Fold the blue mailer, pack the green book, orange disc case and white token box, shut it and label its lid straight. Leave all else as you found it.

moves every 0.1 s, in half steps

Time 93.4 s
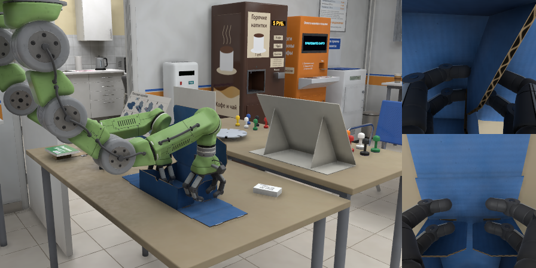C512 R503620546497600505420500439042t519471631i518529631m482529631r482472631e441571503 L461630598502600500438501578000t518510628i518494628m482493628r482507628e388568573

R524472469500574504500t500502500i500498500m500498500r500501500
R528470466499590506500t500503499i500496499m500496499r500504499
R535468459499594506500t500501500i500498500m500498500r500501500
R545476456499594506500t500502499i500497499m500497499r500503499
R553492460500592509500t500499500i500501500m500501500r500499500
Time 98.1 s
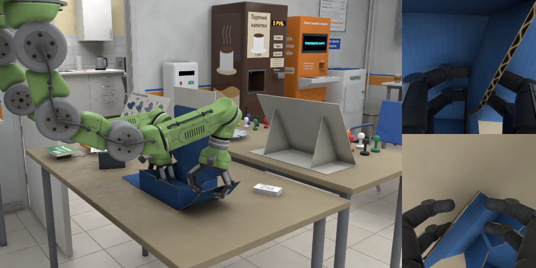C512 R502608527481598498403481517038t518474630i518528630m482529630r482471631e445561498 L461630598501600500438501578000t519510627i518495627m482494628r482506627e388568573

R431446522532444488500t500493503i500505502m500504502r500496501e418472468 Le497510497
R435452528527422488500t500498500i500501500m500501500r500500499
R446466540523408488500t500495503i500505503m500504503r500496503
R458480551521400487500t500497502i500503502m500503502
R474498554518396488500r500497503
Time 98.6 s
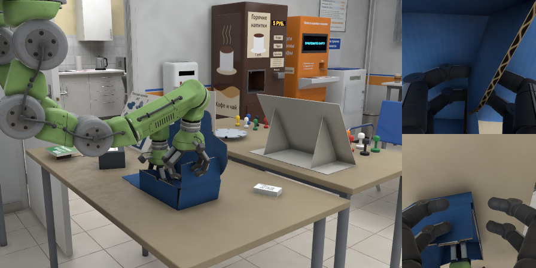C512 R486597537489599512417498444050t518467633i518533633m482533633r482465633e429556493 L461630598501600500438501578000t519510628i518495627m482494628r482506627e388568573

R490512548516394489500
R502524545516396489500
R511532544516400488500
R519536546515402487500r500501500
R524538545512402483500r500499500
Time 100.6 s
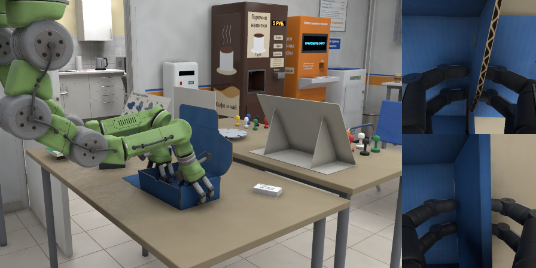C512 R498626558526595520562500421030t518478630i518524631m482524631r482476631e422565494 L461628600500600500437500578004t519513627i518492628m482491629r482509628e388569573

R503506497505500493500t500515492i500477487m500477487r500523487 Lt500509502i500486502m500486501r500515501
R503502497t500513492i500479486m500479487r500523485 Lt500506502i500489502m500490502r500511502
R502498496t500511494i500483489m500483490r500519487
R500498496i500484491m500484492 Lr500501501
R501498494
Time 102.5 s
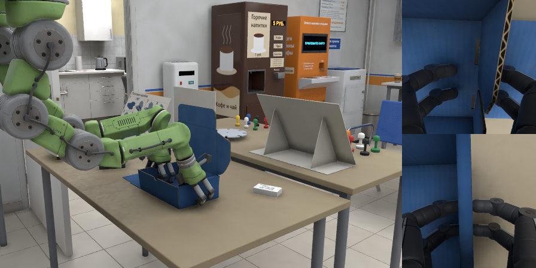C512 R499627556529593523561500421005t518489626i518510626m482511625r482489627e421566493 L460628600500600500437500578029t519523630i518478630m482478630r482523630e387569573

R498498499501500498500t500504496i500492494m500492496r500511492 L498530499
R503496503509500489500t500503498i500494496m500495498r500509494 L498526499
R507490510520500474500t500501498i500496497m500496499r500507495 Lt500500501
R508484512526500466500t500501499i500497498m500498500r500506497 L494520499t500500502i500498503m500498502
R505484509529500464500t500500499i500498498r500504497 Lr500500502
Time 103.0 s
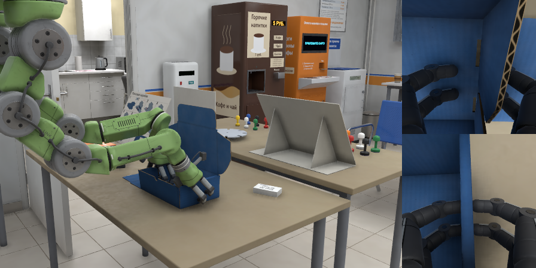C512 R500625558543584533561500421006t518488626i518511626m482511626r482489626e415569488 L461630600501600500437500578028t519523629i518478629m482479629r482523629e388569573

R502494505523500473500 Li500497503
R499508502t500508499i500490497m500490497r500510497 Li500497503m500497502
R497522501502500495500t500507499 Lt500501503m500497503
R497530501 Li500497504
R497534501m500490496 Lt500502503m500496503r500501503
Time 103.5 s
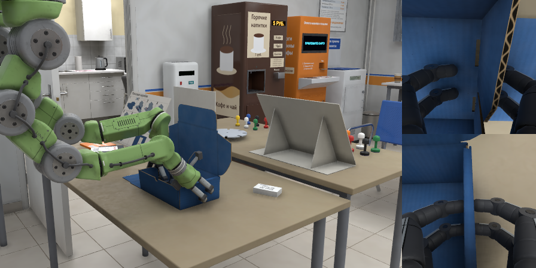C512 R501623558552575541562500421005t518490627i518511628m482512628r482490627e410571484 L460629600501600501437500578028t519522630i518478630m482478630r482522630e388569573

R498536499 Li500497503r500502502
Li500496503
Ri500490496 Lt500503503
Lm500496502
Li500495503
Rt500505499i500491496m500491496r500509496 Lr500503502
R498540499t500503499i500492497m500493497r500507497 Lt499504503m500495502
R498546499t500503500i500493498m500494498r500506498
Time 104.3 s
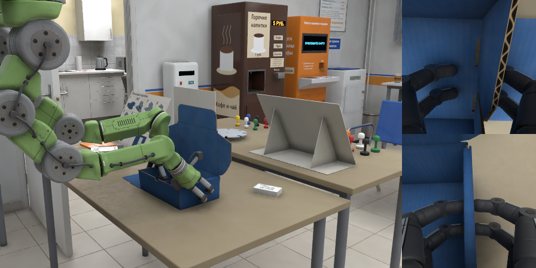C512 R501623558552575541562500421005t518490627i518511627m482512627r482490627e411571484 L460629600501600501437500578028t518522630i518478630m482477631r482522631e388569574

R498548499t500502500i500494498
Ri500495499m500495499r500505499 Li500495504r500503502
L496524498t500505503
Rr500504499 Li500494504r500504502
Ri500496499m500496499
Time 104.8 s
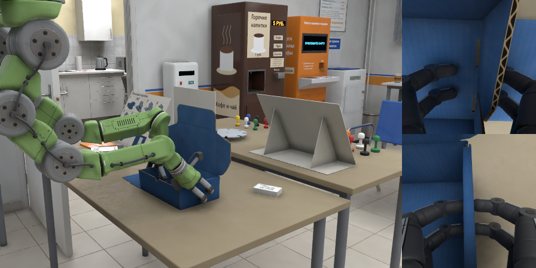C512 R501624558551576540561500421006t518490627i518511628m482512628r482490627e411571485 L460629600501600501437500578028t518522630i518478630m482476631r482523631e388569574

Rt500501500 Lm500497502
Lt501505503
hold
Lt501505503
Rt500502500 Lt500505503i500493504
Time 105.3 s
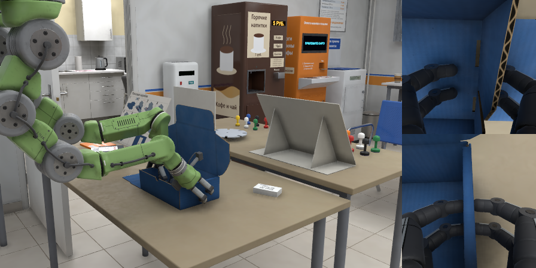C512 R501624558551576540561500421006t518490628i518511628m482512628r482490627e411571485 L460629600501600501437500578029t519523630i518478630m482476631r482523631e388569574

R500532500499498502500t500506497i500489494m500489494r500511494 L496510498
R501518503494498508500t500511494i500481489m500481489r500518489 L496492498
R503520503490498513500t500511493i500481488m500481488r500518488 L519484486503500499500m500499501r500503501
R501534503486498518500 L549482467508500492500t500499499i500498500m500502499r500499499
R496538498488500517500 L561486461509500489500t500496498i500499499m500503498r500497498
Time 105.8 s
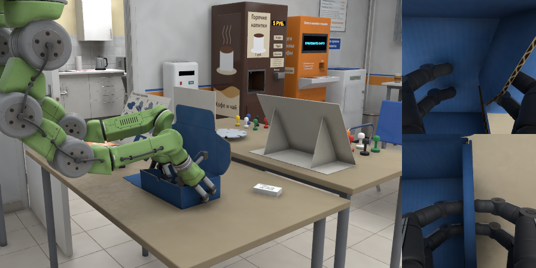C512 R502624560543584534562500422006t518490626i518512626m482512628r482490627e416569488 L467626595504600504437500578039t519527633i518472634m482475632r482526632e390568572

Rt501511495i500481490 L558490473510500487500t500490495i500503498m500511495r500488495
L552496490510500487500t500485493i500514495m500519491r500480490
R492536494496500505500 L546498498508500486500t500485492i500519492m500520489r500479488
L538500503507502490500t500495498i500508497m500508496r500492496
L528500506505500493500t500505503i500498499m500494504r500505504
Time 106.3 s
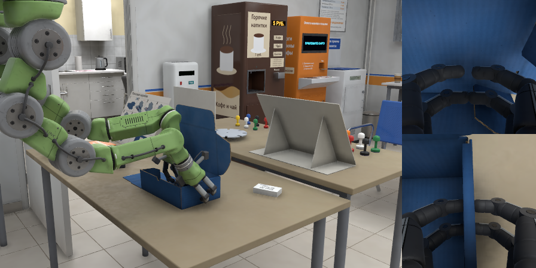C512 R502624559542584534563500422006t519490627i518512626m482512628r482490627e417569489 L479625593514598511438500578009t519511625i518486628m482493623r482508623e395566569

L519500506t500512506i500491503m500484508r500515508
L513502506t500510504r500517507
Li500495502r500515505
Lr500510503
L489488500499500502500r500506502
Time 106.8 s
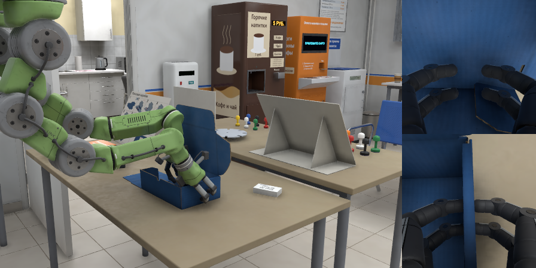C512 R502624559542584534563500422006t519490627i518512626m482512628r482490627e417569489 L481625594515598512437500578029t519523630i518477630m482478630r482526631e397564570

L474468495496500505500
L467456495494502508500r500501500
L470452500493500510500r500498499
L472452503492500509500r500497499
L472452503492500509500t500502500i500498500m500498500r500498499
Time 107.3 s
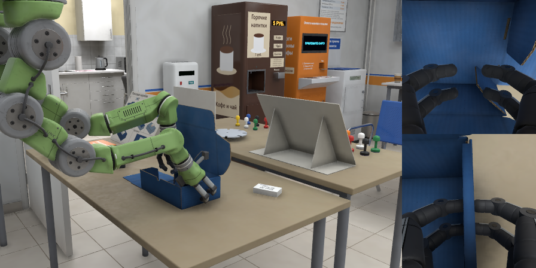C512 R502624559542584534563500422006t519490627i518512626m482512628r482490627e417569489 L473612593509599506438501578030t519523631i518477630m482477631r482527632e394564570

L468460514492496508500t500504500i500496500m500495500r500500499
L464468532494490504500m500496500r500500499
L452472549494486499500
L440466561495486498500
L433474569494486499500
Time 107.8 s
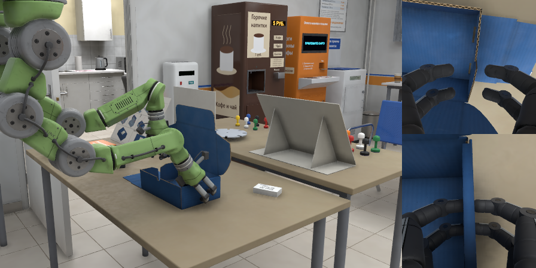C512 R502624559542584534563500422006t519490627i518512626m482512628r482490627e417569489 L459602605508600501430505571037t519527631i518473631m482473631r482527631e388565575

L429486572494486499500
L430504574494486499500
L434522576494486499500
L447538577494486499500
L460552576494486499500
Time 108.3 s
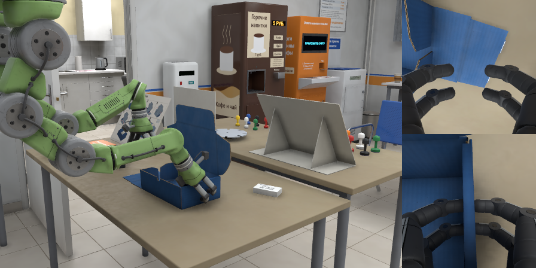C512 R502624559542584534563500422006t519490627i518512626m482512628r482490627e417569489 L442607625510599496421511561038t519527631i518473631m482473631r482527631e378568582

L474568565494486499500
L482584547495486498500
L488580527496488498500
L494564515500492500500
L498538505500496500500
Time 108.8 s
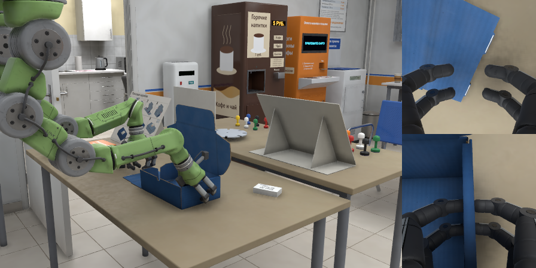C512 R502624559542584534563500422006t519490627i518512626m482512628r482490627e417569489 L438626635512599493416514552038t519527631i518473631m482473631r482527631e375571587

L500516500
hold
hold
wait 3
L504502500
hold
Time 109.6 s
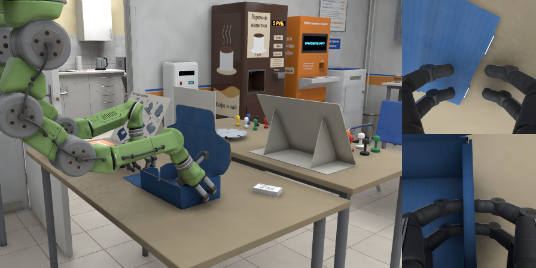C512 R502624559542584534563500422006t519490627i518512626m482512628r482490627e417569489 L438627635512599493415514552038t519527631i518473631m482473631r482527631e375571587

L504502502
hold
hold
L504512500
L504520500500498500500
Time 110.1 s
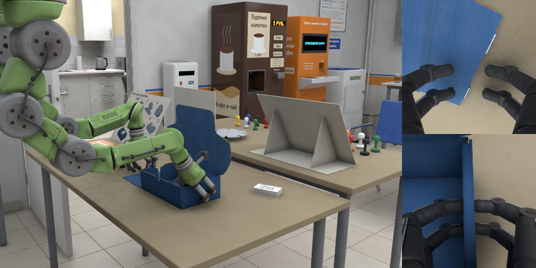C512 R502624559542584534563500422006t519490627i518512626m482512628r482490627e417569489 L438628635512599492415514552038t519527631i518473631m482473631r482527631e375571587

L505514498
L506504496
L507502494
L508502492500500500500
L508502491
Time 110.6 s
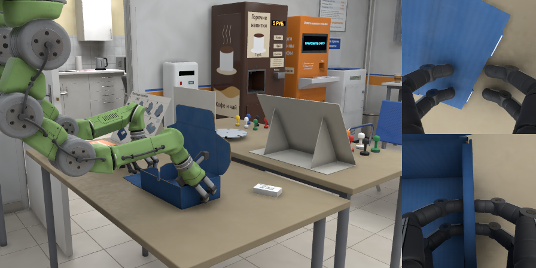C512 R502624559542584534563500422006t519490627i518512626m482512628r482490627e417569489 L439629634512599493415514551037t519527630i518473631m482473631r482527630e376571587

L508502491
hold
hold
L502500495490504502500
L502496495479510504500t500497500
